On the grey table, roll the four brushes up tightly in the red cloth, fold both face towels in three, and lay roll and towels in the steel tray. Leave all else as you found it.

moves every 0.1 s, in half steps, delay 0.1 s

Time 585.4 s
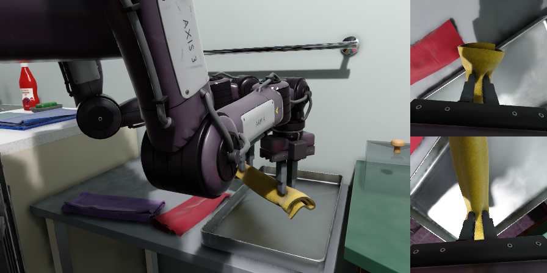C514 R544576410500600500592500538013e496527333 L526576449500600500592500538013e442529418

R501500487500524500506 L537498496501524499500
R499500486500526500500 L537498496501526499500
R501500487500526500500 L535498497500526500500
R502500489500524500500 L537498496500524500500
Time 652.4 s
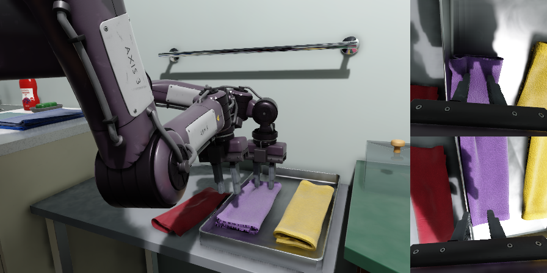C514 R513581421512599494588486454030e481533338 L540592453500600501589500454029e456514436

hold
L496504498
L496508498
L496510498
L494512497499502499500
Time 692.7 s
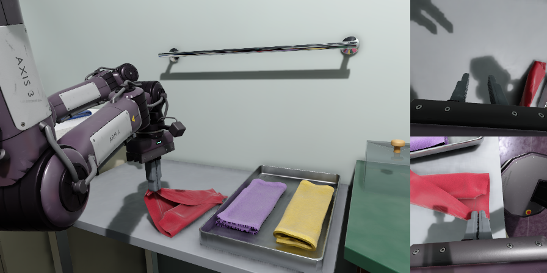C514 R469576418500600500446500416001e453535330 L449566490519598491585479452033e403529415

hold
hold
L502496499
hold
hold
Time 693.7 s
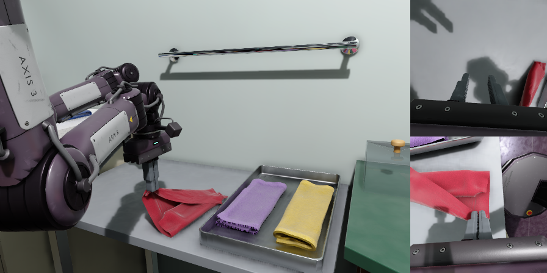C514 R467576419503600500447502415001e454535330 L449565490519598491585479452033e403529415

R473512511502498492500
R473516511502498492500
R472518512502496492500
R472518512503496493500
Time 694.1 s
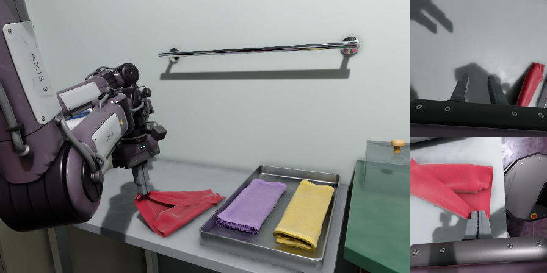C514 R462579421509600501448505414001e457534331 L449565490519598491585479452033e403529415

R469520511502498492500
R470524513500496490500
R470528516500496490500
R470532516502496492500
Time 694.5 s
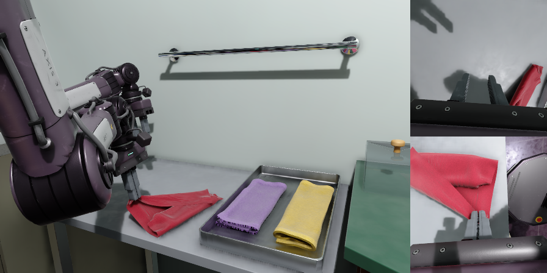C514 R455584425516599502452510413001e459533335 L449565490519598491585479452033e403529415

R467536515502496489500
R471534515502496489500
R482520510
R494506502
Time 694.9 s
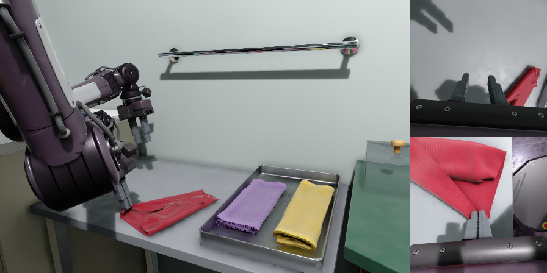C514 R449591428523597503455514412001e460532341 L449565490519598491585479452033e403529415

hold
hold
hold
hold
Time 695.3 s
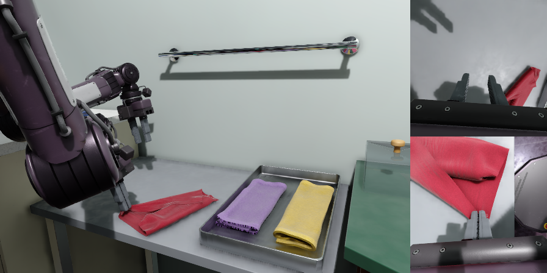C514 R447593429524597503455514412001e459532341 L449565490519598491585479452033e403529415

R504484492
R510470486
R513466484
R516470484
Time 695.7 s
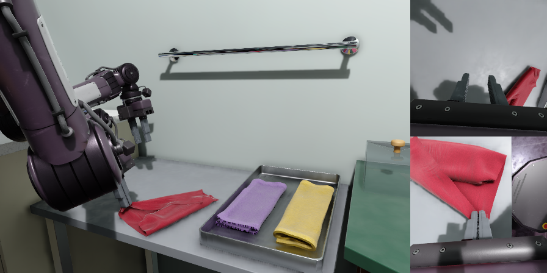C514 R449589428524597504456514412001e461532340 L449565490519598491585479452033e403529415

R518476483
R516484482
R519490478501500502500
R524492474502500503500
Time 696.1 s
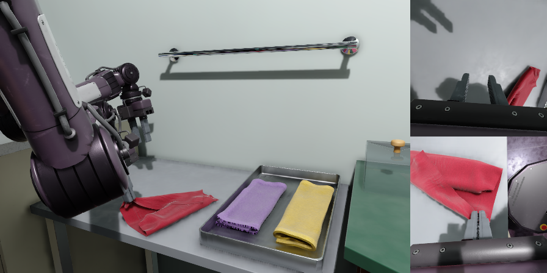C514 R452585425524597504455514412001e464532336 L449565490519598491585479452033e403529415

R527494472503500505500
R527496472503500505500
R527498472502500503500
R527498472501500504500
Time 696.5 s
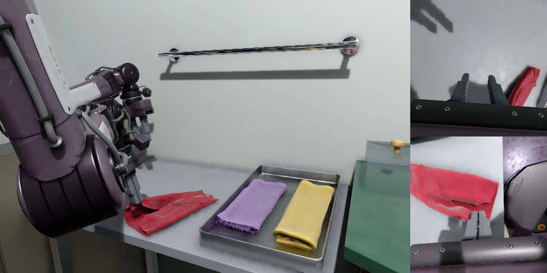C514 R458584419521598506455515412001e465533328 L449565490519598491585479452033e403529415

R525504476
R521510478
R519514478
R520518479
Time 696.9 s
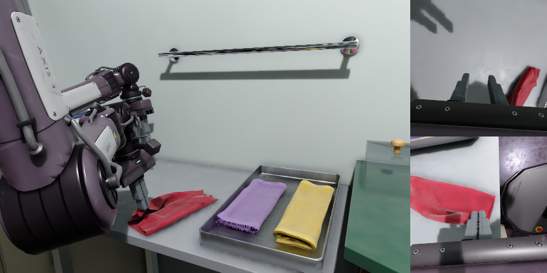C514 R463585414519598506455514412001e464534322 L449565490519598491585479452033e403529415

R516516482
R516512484
R515506487
R515502487
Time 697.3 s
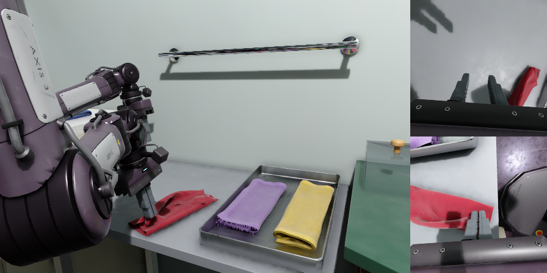C514 R467589410519598506455514412001e464534318 L449565490519598491585479452033e403529415

R515498490
R515498490
R513498491
R513500491
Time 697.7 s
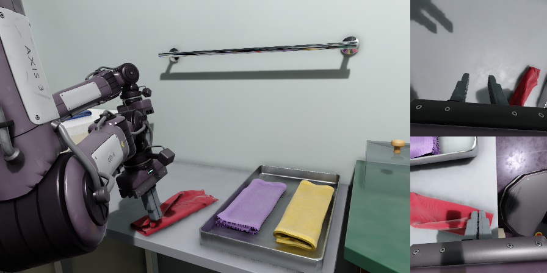C514 R471589408519598506455514412001e463534315 L449565490519598491585479452033e403529415

R512500489
R510498490
R510498493
R508498494
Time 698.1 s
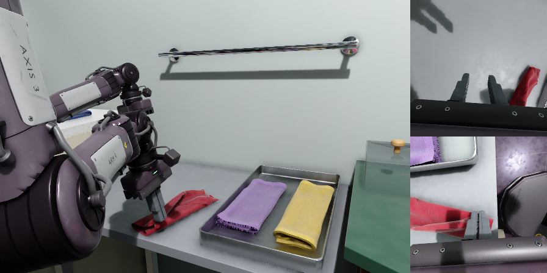C514 R473589407519598506455514412001e463534313 L449565490519598491585479452033e403529415

hold
R501500497
R501500497
hold
hold
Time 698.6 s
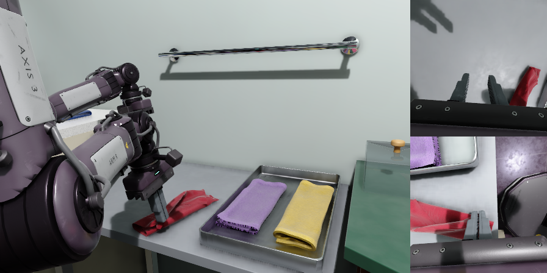C514 R474589406519598506455514412001e463534313 L449565490519598491585479452033e403529415

hold
R502498496503500501500 L507516488502508499503
R507500493503498501500 L514532478504516499500
R509500492501498502500 L518536473504518499500
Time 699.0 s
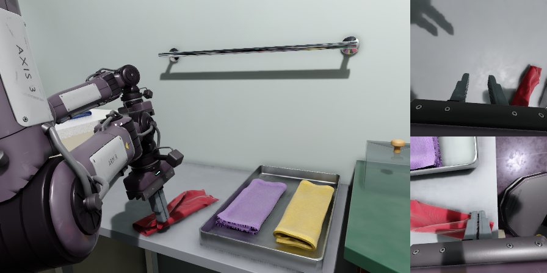C514 R475589406519598507455515412001e463534312 L450568489519598491583479448033e403529415

R510498493 L518532473504518499500
R511498495503500501500 L519530475504520499500
R510500493503498501500 L520526476504520499500
R509500492 L519522475504518499500e501500504
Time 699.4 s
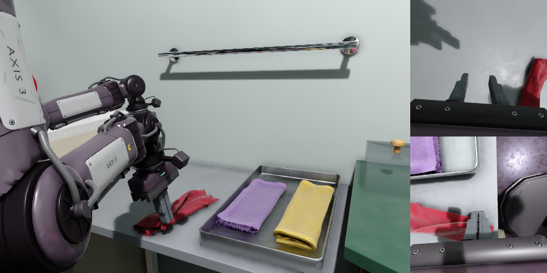C514 R477589405518598508455515412001e461534311 L454574484518598491576481437036e400530412

R509500492501500502500 L520514476504520499500
R510500493503500501500 L521508478503524498500
R508500494503498501500 L521506478505528497500
R510498493 L523506477505528497500e508496512
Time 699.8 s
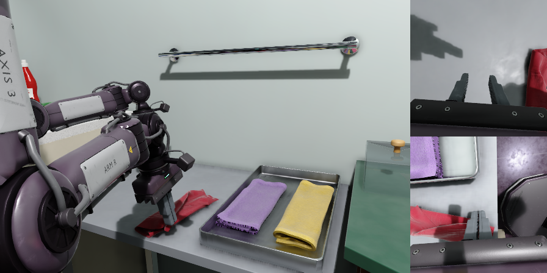C514 R479589404517598510456516412001e459534309 L459579479517598492562483424036e400531412

R509498492501500502500 L523504477505530497500e510494518
R509500492501500502500 L523502480505530497500e510492518
R509500492501498502500 L523502480505530497500e507494517
R510500493503498501500 L524502479503530498500e506496520
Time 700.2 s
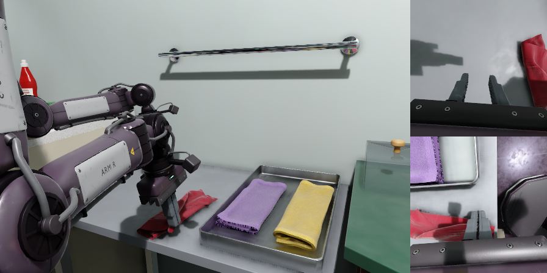C514 R482589402516598510456516411001e456534308 L465580474517598492543485411036e401530415

R510500493 L524502479503530498500e506494520
R510500493503500501500 L524500479505530497500e503494522
R510498493 L521500478505528497500e502494521
R507498493501498502500 L520500479506528498500e503494515
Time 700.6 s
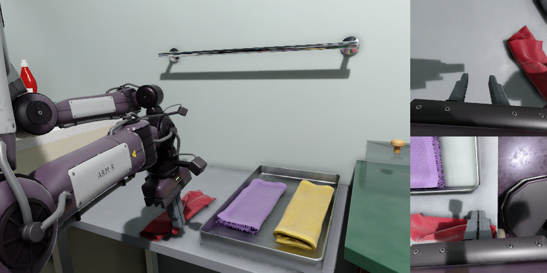C514 R484589401515598512457518412001e454534306 L470581470517598492521488403036e402529418

R507500493 L521498478505530497500
L520498476505528497500
L519498478504526499500
L519500478504526499500
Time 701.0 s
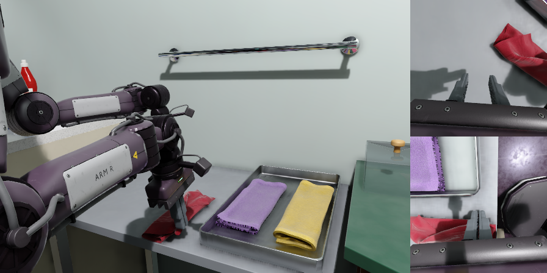C514 R486589400514598513458517411001e452535306 L474581466517598492502491400036e403528420

L519498478503526498500
L517498476503526498500
L516498474503526498500
L515498475506524498500
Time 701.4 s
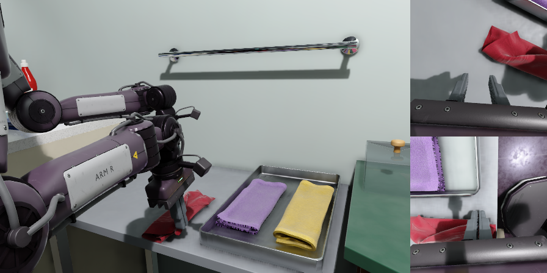C514 R486589400514598513458517411001e452535306 L479581460516598491480495402036e404527422

L517498476506524498500
L516498474503526498500
L515498475503526498500
L515498475503526498500
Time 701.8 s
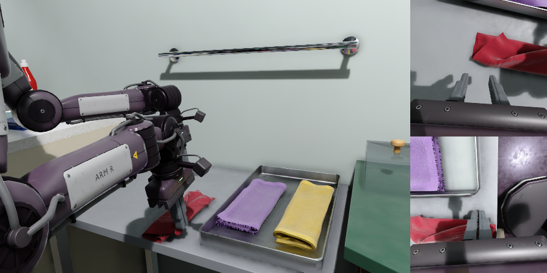C514 R486589400514598513458517411001e452535306 L483581455516598492461499408036e404526424

L512498475504526499500
L514498474504524499500
L513498477503522498500
L507496486503514498500
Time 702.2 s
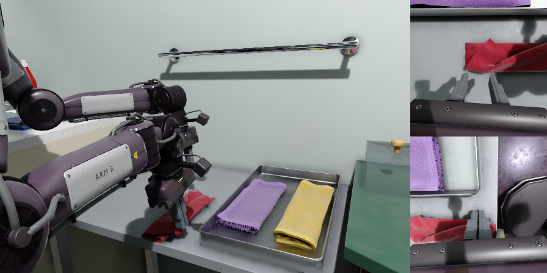C514 R486589400514598513458518411001e452535306 L487581450515599492445502417036e405525425

hold
hold
hold
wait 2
L497500499
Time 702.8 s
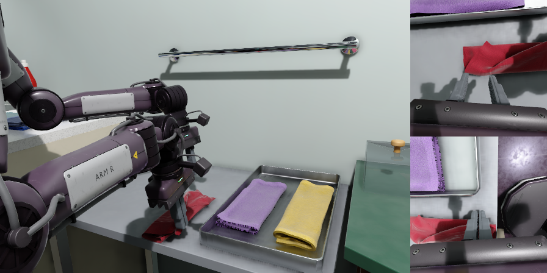C514 R486589400514598513458517411001e452535306 L487581449516599493441503419036e405525425

hold
hold
hold
L497498499
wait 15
